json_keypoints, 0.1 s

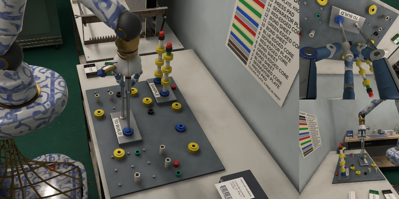R 438 -130 275, 2 22 -98, 12 97 22, 18, tips 0 -25 145, 11 5 146, -13 7 146. Base. Camera 313 -898 913, 19 72 -67, 97 -22 4
{"arm": {"points": [434.7, -156.4, 392.0, 435.3, -148.6, 270.7, 439.8, -111.4, 279.2], "thumb": [0.0, -24.8, 145.0], "index": [11.2, 4.5, 146.2], "middle": [-13.2, 6.6, 146.4]}, "base": [0.0, 0.0, 0.000]}

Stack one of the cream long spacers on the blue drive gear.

{"arm": {"points": [431.8, -177.2, 348.3, 436.5, -141.9, 233.1, 439.2, -121.0, 241.9], "thumb": [0.0, -25.0, 145.1], "index": [1.7, 2.3, 142.0], "middle": [-4.1, 3.6, 142.3]}, "base": [0.0, -0.1, 0.000]}
